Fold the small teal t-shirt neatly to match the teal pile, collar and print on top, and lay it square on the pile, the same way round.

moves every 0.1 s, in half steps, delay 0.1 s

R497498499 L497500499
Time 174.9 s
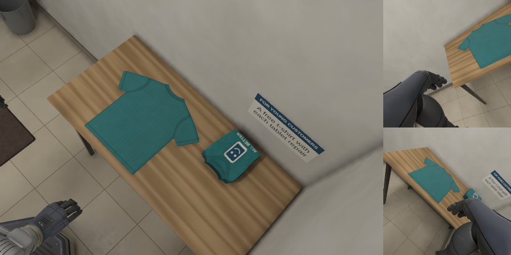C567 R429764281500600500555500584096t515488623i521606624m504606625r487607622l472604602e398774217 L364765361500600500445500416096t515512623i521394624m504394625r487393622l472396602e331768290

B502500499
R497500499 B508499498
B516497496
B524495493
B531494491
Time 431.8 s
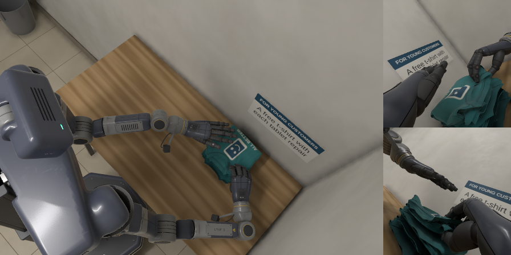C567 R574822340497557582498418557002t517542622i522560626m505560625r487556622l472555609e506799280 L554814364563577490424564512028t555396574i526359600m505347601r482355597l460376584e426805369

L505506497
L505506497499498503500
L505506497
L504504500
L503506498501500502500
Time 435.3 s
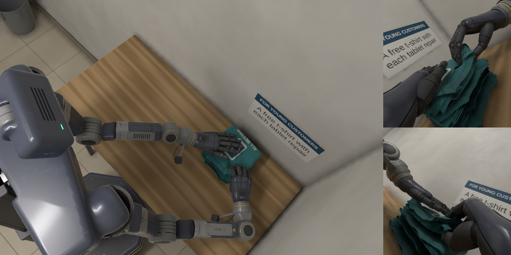C567 R574822340497557582498418557002t517542622i522560626m505560625r487556622l472555609e506799280 L562833361555583495417556509028t555396574i526359600m505347601r482355597l460376584e434802367

L495510499
L495510499
L495508499
L493508500
L492508498
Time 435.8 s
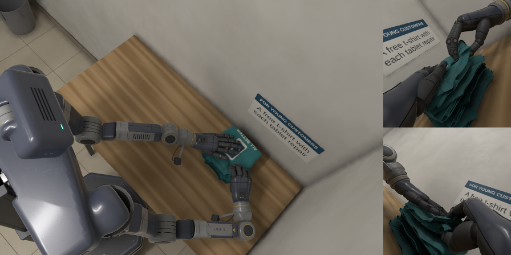C567 R574822340497557582498418557002t517542622i522560626m505560625r487556622l472555609e506799280 L561835361555583495417555509028t555396574i526359600m505347601r482355597l460376584e434802368

L492508498
L492506498
hold
hold
hold
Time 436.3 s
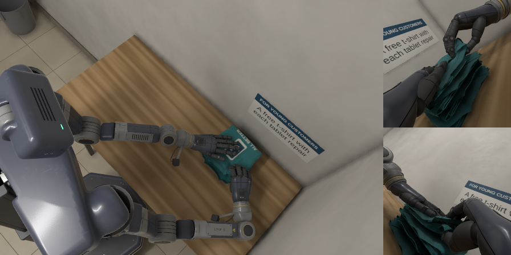C567 R574822340497557582498418557002t517542622i522560626m505560625r487556622l472555609e506799280 L560837361555583495417555509028t555396574i526359600m505347601r482355597l460376584e433803368

hold
L498500501
L498502501t501500500
L497502499
L497502499
L497502499
L499502498
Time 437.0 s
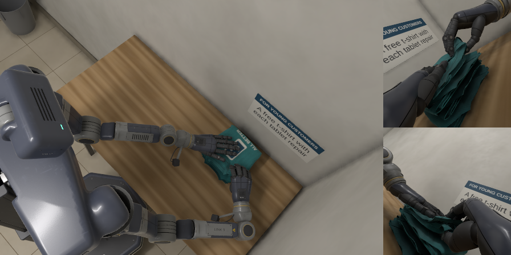C567 R574822340497557582498418557002t517542622i522560626m505560625r487556622l472555609e506799280 L560838361555583495417555509029t557396574i526359600m505347601r482355597l460376584e433803368

L499502498
L497502499
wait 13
Lt500501500
hold
hold
Lt501500500
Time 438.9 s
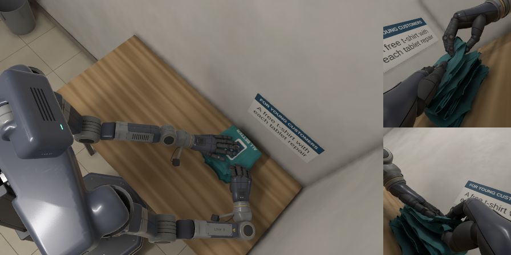C567 R574822340497557582498418557002t517542622i522560626m505560625r487555622l472555609e506799280 L560838361555583495417555508029t555397574i527359600m505347601r482355597l460376584e433802369

Lt500500501
hold
hold
R497496502t501518492i498485495m500493498r501499500l500501500
R498490504t500505498i498493498m499497499r501503500l500505500
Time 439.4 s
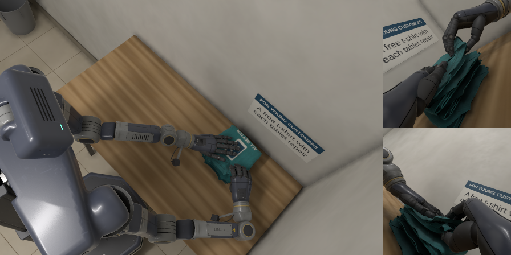C567 R573822340497557582498418557003t517542622i522560626m505559625r487556622l472556609e505799280 L560838361555583495417555508029t555396575i526359600m505347601r482355597l460376584e433803369

R496488505t499492502i499500500m499501500r500506500l500506500 Lt500500499
R496490505t498491502l500506500
R498490504t499488502i500504500m500505500r500506500l500507500
R498490504t499492501i500502500m500502500r500502500l500503500 Lt501500500
R497492502t500493500i500506500m500506500r500506500l500506500
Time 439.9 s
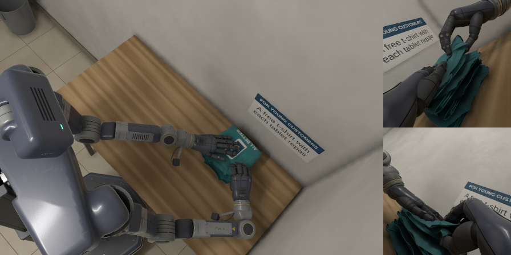C567 R573819341497557582498418557018t515530625i521562626m504563625r487563622l472565609e505800281 L560838361555583495417555508028t555396574i526359600m505347601r482355597l460376584e433802369

R497492502t500499500i500502500m500501500r500502500l500502500
R498492504t500495500i500507500m500506500r500507500l500507500 Lt501500500
R498494504t500499500i500502500m500502500r500502500l500502500
R498494504t500494500i500506500m500507500r500506500l500507500
R498492504t500499500i500501500m500501500r500501500l500501500 Lt499500500
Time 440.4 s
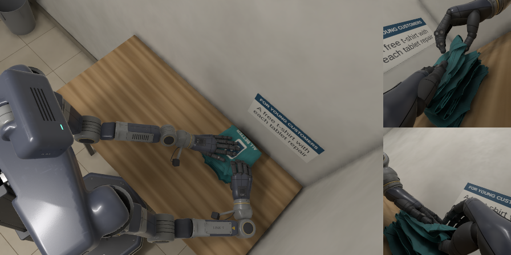C567 R573818342497557582498418557028t515525625i521568626m504568625r487569622l472571609e504800281 L560838361555583495417555509029t557396574i526359600m505347601r482355597l460376584e433803368

R498492504t500495500i500505500m500505500r500505500l500505500
R498494504
R498494504
Rt500499500
R497496499500502500500
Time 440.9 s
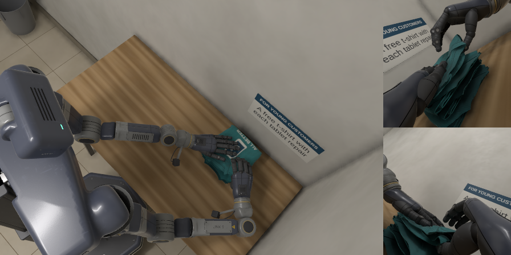C567 R573816342497557582498418557038t515520625i521573626m504573625r487574622l472576610e504800281 L560838361555583495417555508028t555396574i526359600m505347601r482355597l460376584e433802369

R497498499500506500500
R496498498500508500500
R498498497500508500500i500501500l500501500
R498498497502506499500
R497498495502506499500
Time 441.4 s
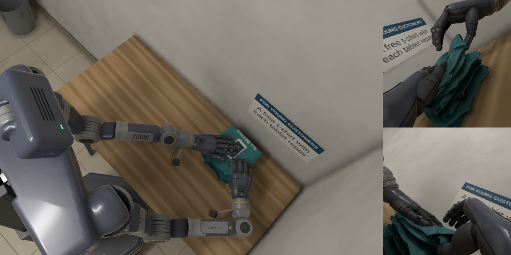C567 R573816342502557582502418557038t515520625i521574626m504573625r487574622l472576610e500802281 L560838361555583495417555508028t555396574i526359600m505347601r482355597l460376584e433802369

R498498492500508500500 Lt500500501
R497498490500508500500 Lt499500501
R497498490500506500500 Lt498500501
R497498490500506500500t500499500m500501500r500501500
R497500490500508500500
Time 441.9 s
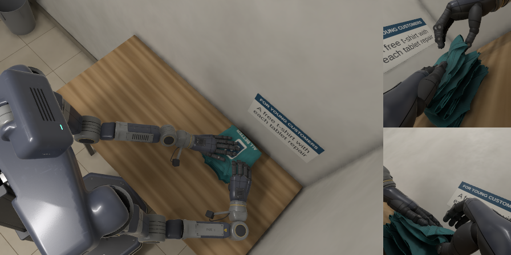C567 R573816339507557582506418557039t515520625i521574626m504574625r487574622l472576610e496803281 L560838361555583495417555508028t554396575i526358600m505347601r482355597l460376584e433803368

R496498489499508498500 Lt499500500
R496498486499506498500 Lt499500499
R496498486500506500500
R496498486500506500500 Lt499499499
R496500486500506500500 Lt498499500
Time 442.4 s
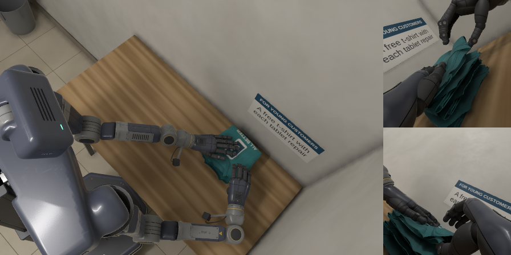C567 R573816335513557581509418557040t515519625i521574626m504574625r487575622l472576610e492805280 L560838361555583495417555508028t551395574i526358600m505347601r482355597l460376584e433802369

R495498484500508500500 Lt498499500
R495498484500508500500 Lt499500500
R495500484500506500500
R497498483500506500500
R498498480500508500500 Lt500499500
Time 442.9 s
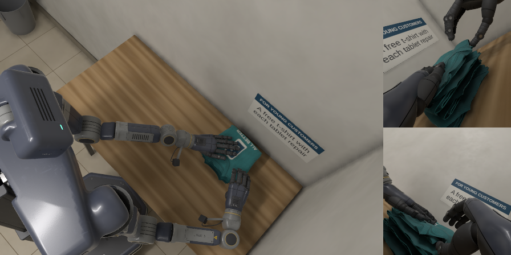C567 R573816331518557580513418556040t515519625i521574626m504574625r487575622l472576610e488806280 L560838361555583495417555508027t550395574i527358599m505347601r482355597l460376584e433802369

R496500481500508500500
R496500489 L497500499t500500501
L498500501t501501501
hold
R498498501 Lt502501500
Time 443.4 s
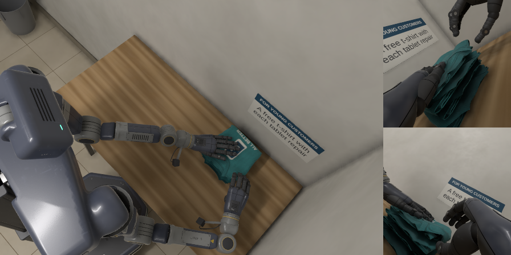C567 R573816328521557579515418555040t515519625i521574626m504574625r487575622l472576610e486806280 L560838361555583495417555509028t552395575i527358599m505347601r482355597l460376584e433802368

L497502499
Lt501501500
L497500499
hold
Lt499500500
L496502498t498499500
R497498499
R499496498498502501500
R501494497495504503500 Lt501500500
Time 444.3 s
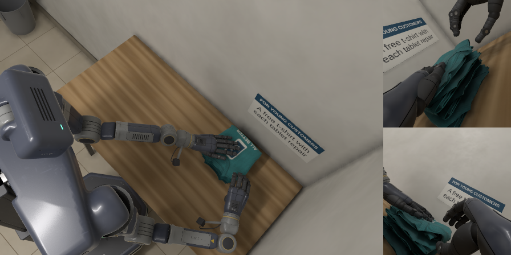C567 R573816328521557579515418555040t515519625i521574626m504574625r487575622l472576610e486806280 L560838361555583495417555508027t550395574i527358599m505347601r482355597l460376584e433802369

R502494496492506502500 L497500499
R502492496492506502500
R505492497493506504500
R507490496491508505500 L497502499
R509490495489508504500
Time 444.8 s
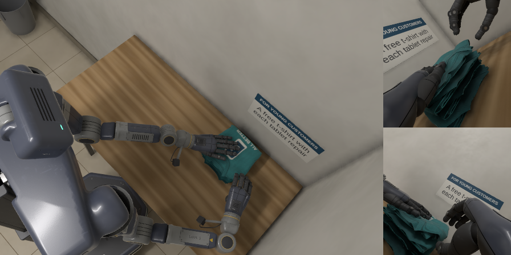C567 R575815326523564574521423560040t515519625i521574626m504574625r487575622l472576610e485806280 L560838361555583495417555509028t552395574i527358599m505347601r482355597l460376584e433803369

R510490497487508505500 L497500499
R512490497488510507500
R512490497488510507500
R512490497487512505500
R513490499485512506500
